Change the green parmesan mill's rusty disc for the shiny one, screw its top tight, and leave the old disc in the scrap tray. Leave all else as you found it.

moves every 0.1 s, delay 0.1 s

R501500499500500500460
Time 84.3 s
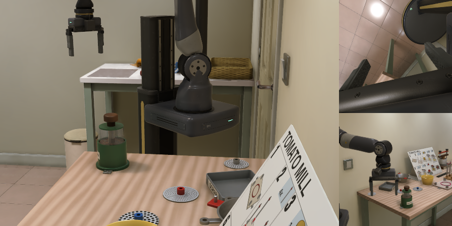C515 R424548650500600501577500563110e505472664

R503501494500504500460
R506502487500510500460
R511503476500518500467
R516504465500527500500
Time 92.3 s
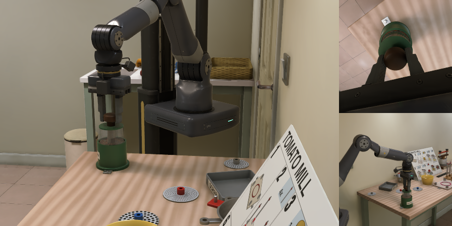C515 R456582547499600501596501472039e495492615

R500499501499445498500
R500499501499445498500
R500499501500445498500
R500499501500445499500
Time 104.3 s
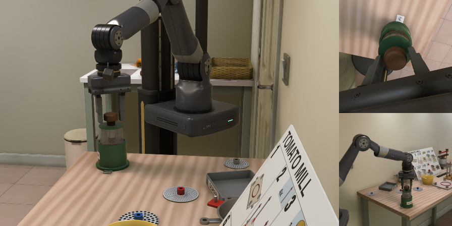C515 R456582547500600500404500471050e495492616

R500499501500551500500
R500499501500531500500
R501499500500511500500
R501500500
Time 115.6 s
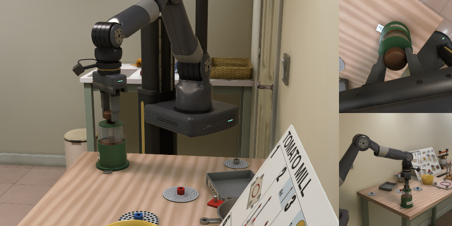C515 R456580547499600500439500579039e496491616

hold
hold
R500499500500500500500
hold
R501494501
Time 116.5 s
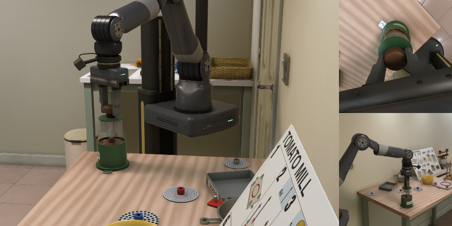C515 R456575547499600500426500567039e496490617

R505473499500503500500
R515480497500509500500
R530488495500519500500
R542495492500527500500
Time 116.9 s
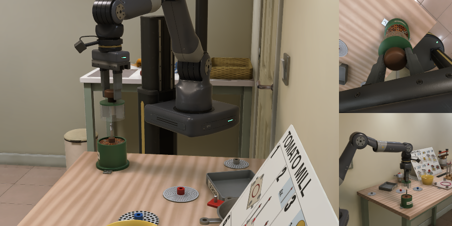C515 R459564546499600500431500572039e499488619

R550500490500532500500
R550504490500533500500
R548509490500532499500
R539520492500526499500
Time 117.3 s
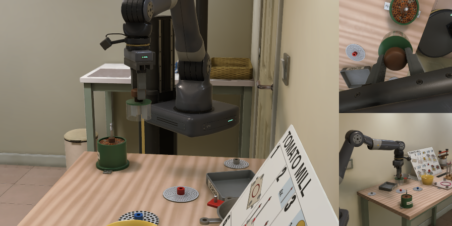C515 R479564542499600500470500595039e507485619

R526533495501518499500
R515544498500511500500
R506550499
R501548501500501500500
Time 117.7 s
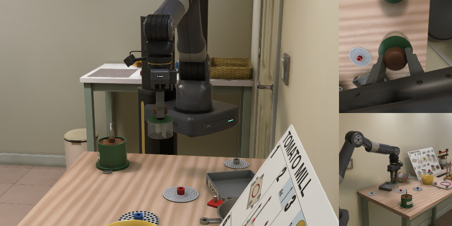C515 R492578538499600501499499600039e511488614

R499541501
R500529501
R500519501
R500511501
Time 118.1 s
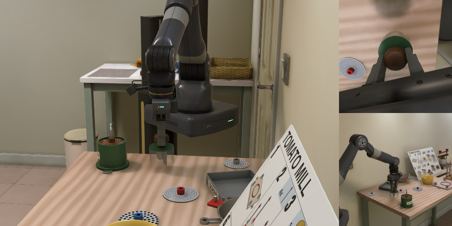C515 R492596538499600501500499600039e510493608

R500509501
R500507501
hold
hold
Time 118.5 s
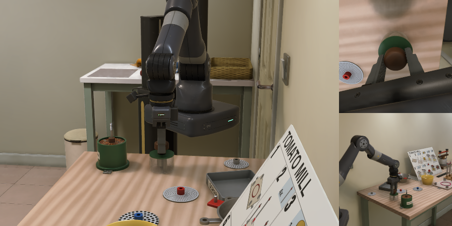C515 R492601538499600500500500600039e509495606

hold
R500501500500500500510
R500500500500500500515
hold
R500498501
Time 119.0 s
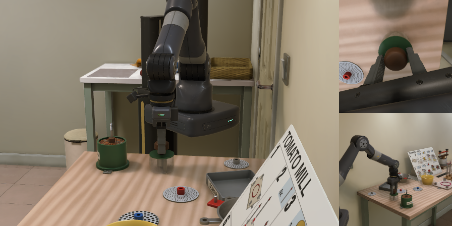C515 R492601538499600500500500600049e510495606

hold
R500498501
R500492501
R500483501
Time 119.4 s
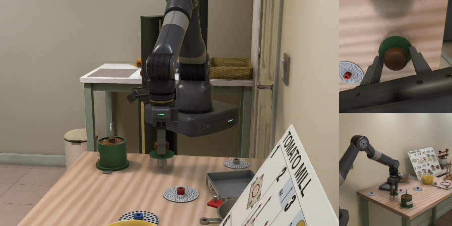C515 R492600538499600500500500600054e510495606

R500471501
R499462501500500500482
R493462502
R486467504
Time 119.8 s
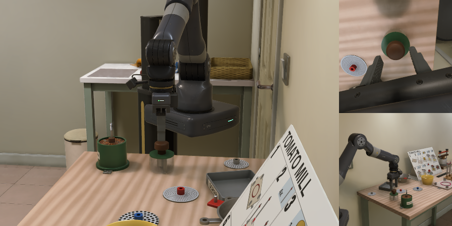C515 R492591538499600500500500600054e511491611

R474477506
R464489509
R457497510
R455501510
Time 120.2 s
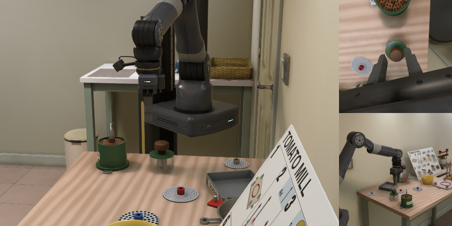C515 R481579541499600500500500600036e507488615

R456502511
R460502510
R469501508
R479501505
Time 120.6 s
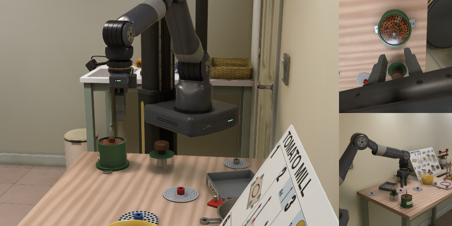C515 R462579546500600500500500600036e498490616

R490500503
R498500501
hold
hold
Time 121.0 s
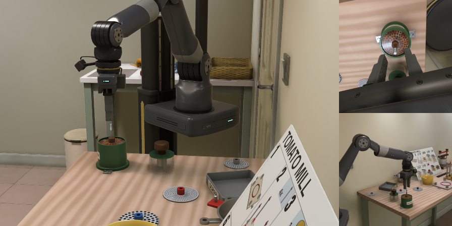C515 R456580547499600500500500600036e496491616

hold
hold
R501506500500500500497
R501514500500500500497
R501522501
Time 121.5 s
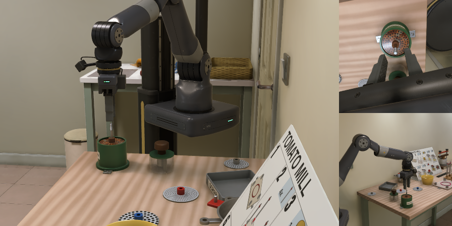C515 R456581547499600500500500600033e496492615

R500526501
R500524501
R501518501
R501514501
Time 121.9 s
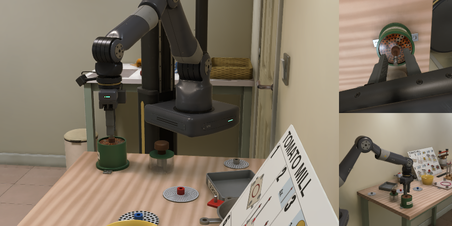C515 R456591547499600501500499600033e494495613

R500510500
R500505500
hold
hold
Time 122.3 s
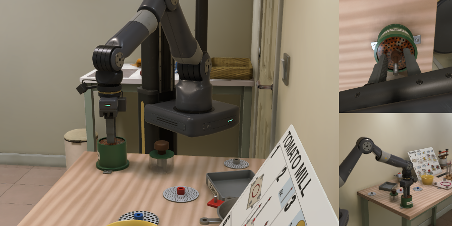C515 R456596547499600501500499600033e493496611

R501499501500500500496
hold
R500499501500500500496
hold
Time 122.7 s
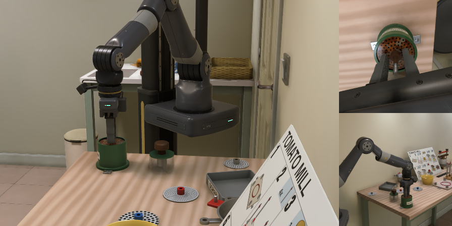C515 R456596547499600501500499600029e493496611

R501500501500500500496
R501500501
R501499500500500500496
R500499500
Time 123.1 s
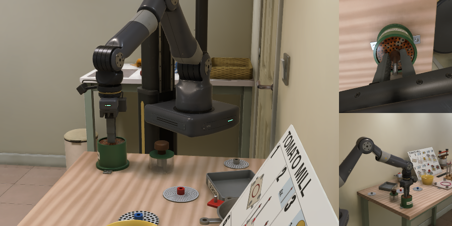C515 R457596547499600501500499600021e493496611

R500499501500500500496
hold
R501499501500500500496
hold
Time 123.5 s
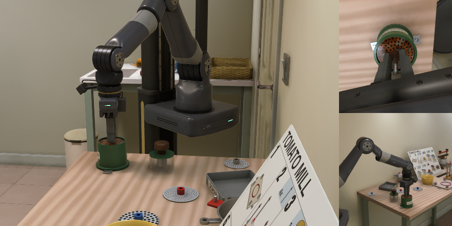C515 R456596547499600501500499600017e493496611

hold
R500499500499500500505
hold
R500500501500500500500
R501498501
R501491501
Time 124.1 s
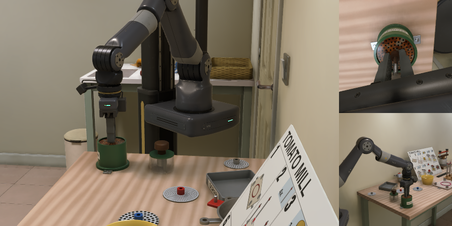C515 R456596547500600500500500600017e493496611

R501482501
R500476501
R500473500
R500471500
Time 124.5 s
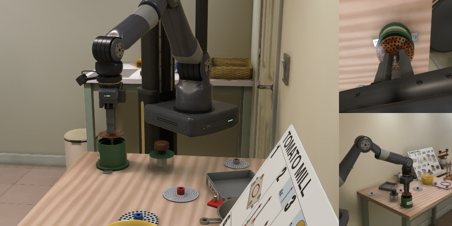C515 R456588547499600500500500600017e494494613

R502472500
R508477497
R516483492
R528491485
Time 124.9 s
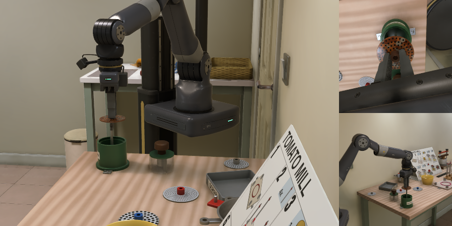C515 R459577546499600500500500600017e496491616

R539498479
R545501476
R546502476
R546503476
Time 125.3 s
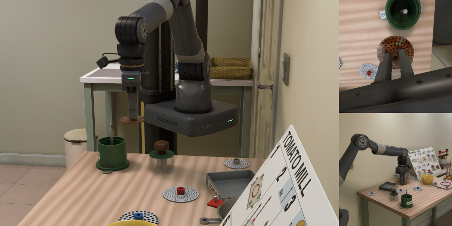C515 R473576537499600501500499600017e503492612

R546503475
R546503476
R546502476
R546502476
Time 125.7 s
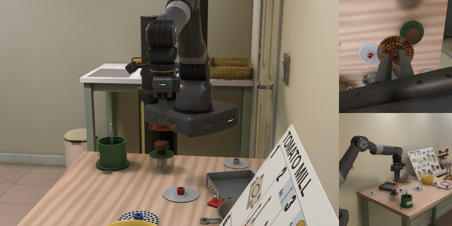C515 R496578524499600501500499600017e511496605

R546503476
R545502476
R545502476
R545504476
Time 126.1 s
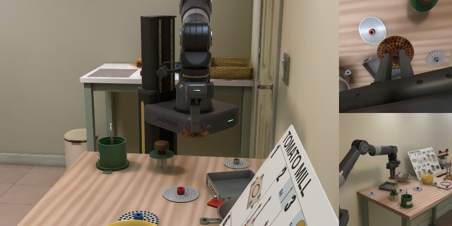C515 R516579513499600500500500600017e520503597

R545508476
R540516478
R535525481
R523534488
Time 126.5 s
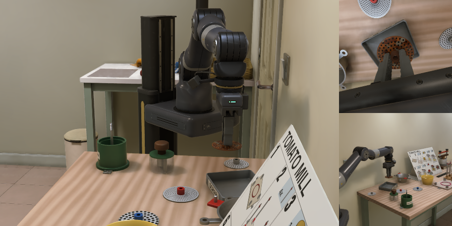C515 R534585502499600501500499600017e529517587

R513539494
R505533498
R501522500
R499510501
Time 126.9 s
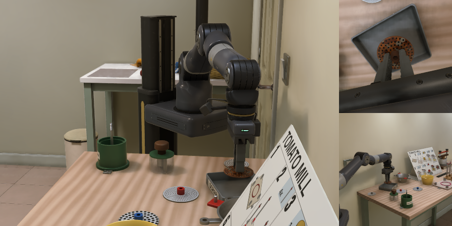C515 R540600499499600500500500600017e532528582

hold
R500499501
hold
R500500501
R500507501
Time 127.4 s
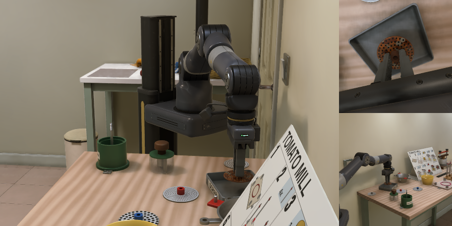C515 R540602499499600500500500600017e532529582

R500515501
R499518501
R499517501
R500513501
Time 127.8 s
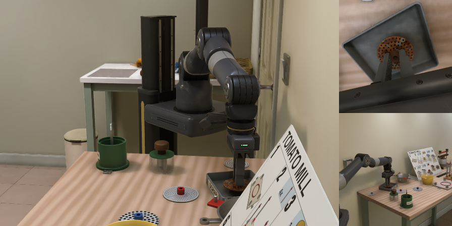C515 R539609499499600500500500600017e532531581

R500509502
R500505502
hold
hold
R499500501500500500510
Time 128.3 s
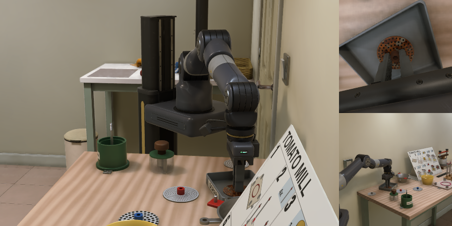C515 R540612499499600500500500600017e533533581

R499499501500500500517
hold
hold
hold
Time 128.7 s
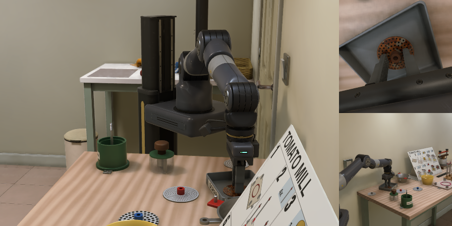C515 R539612499499600500500500600034e532533581

R500497501
R500490501
R500483502
R501478506
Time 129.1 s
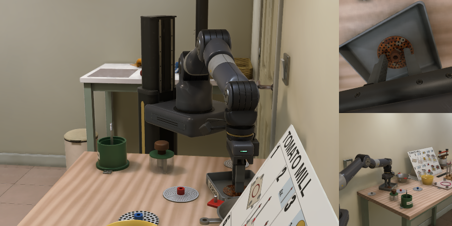C515 R539611499499600500500500600034e532532581

R502477512500500500506
R503483525
R505491538
R506496547
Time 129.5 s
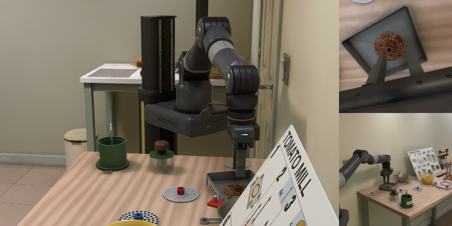C515 R540603504499600500500500600040e533521586

R507499550
R507501552
R507501551
R506501549
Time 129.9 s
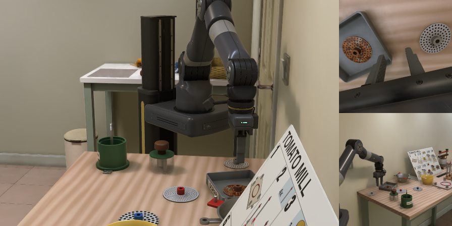C515 R544602525499600500500500600040e534502599

R506500545
R504500535
R503500523
R501500512
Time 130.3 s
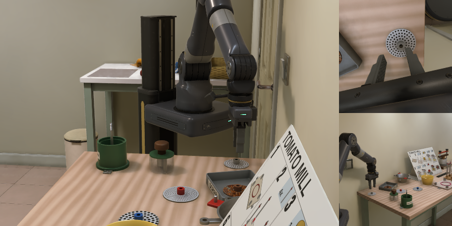C515 R547602544499600500500500600040e535491610

R500500504
hold
hold
R499506499500500500496
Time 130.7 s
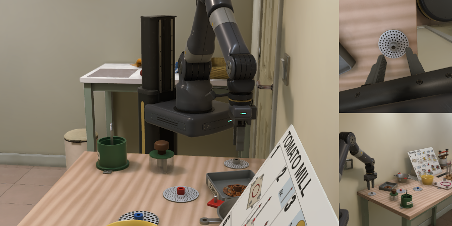C515 R547602547499600500500500600040e535490611

R498514498
R497519498
R498519499
R499516500
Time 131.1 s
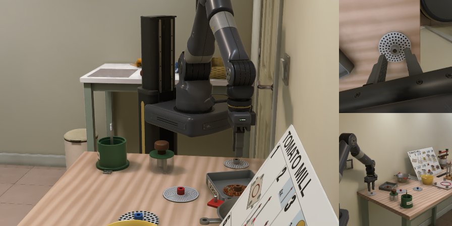C515 R547608546499600500500500600036e536493608

R499511500
R499506501500500500497
hold
hold
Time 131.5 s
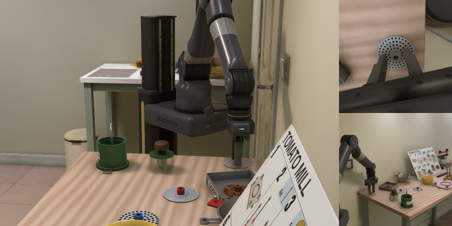C515 R546613546499600500500500600035e536495605

R500499501500500500496
hold
R500499500500500500496
hold
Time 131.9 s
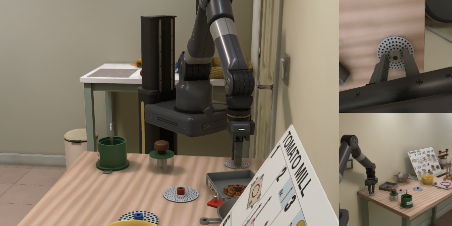C515 R546613546499600500500500600029e536495605

R500499501500500500496
hold
R500499501500500500496
hold
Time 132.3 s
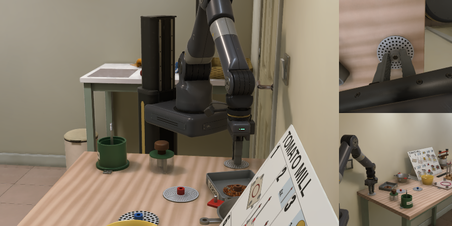C515 R547613546499600501500499600021e536495605

R499500500500500500496
hold
R499500501500500500496
R500500501500500500505
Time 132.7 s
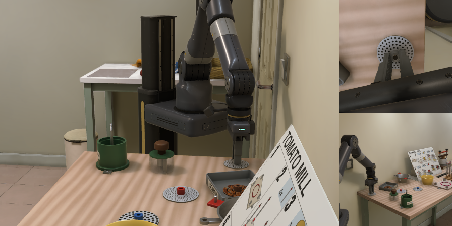C515 R546613546499600501500499600017e536495605

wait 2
R500491501
R500480501
R500466500
R499456500
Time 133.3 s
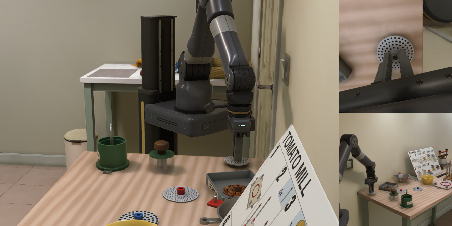C515 R547609546499600501500499600016e536493607

R499450501
R499449501
R496451500
R490458501
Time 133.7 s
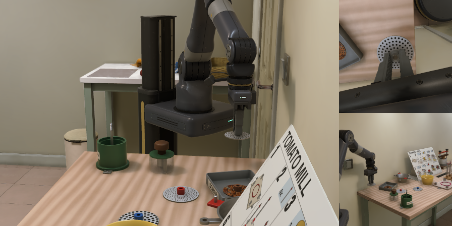C515 R546588546499600500500500600016e534486617

R480472501
R471487500
R460496499
R452498500
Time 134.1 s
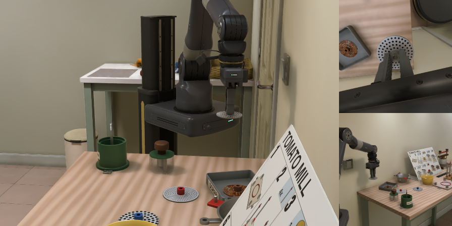C515 R538576546499600501500499600016e530482622

R448499500
R447500500
R446500500
R447500500
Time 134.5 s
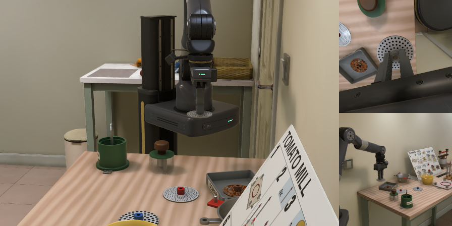C515 R519575546500600501500499600016e521482623

R447500500
R448499500
R448499501
R447500500
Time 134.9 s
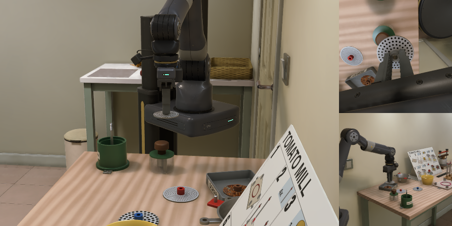C515 R493575546500600501500499600016e512483621

R447500500499500500500
R448500500
R452500500
R459502500
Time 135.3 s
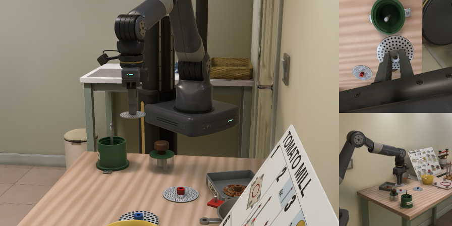C515 R472576547500600500500500600016e502487619

R474507501
R487511501
R496507500
hold
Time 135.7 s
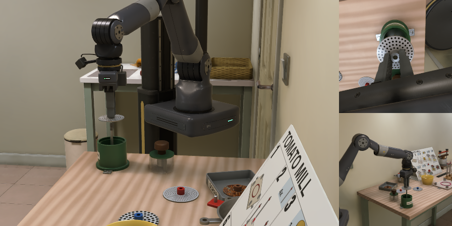C515 R457579547500600500500500600016e496491616

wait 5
R501499501
hold
hold
R501503500
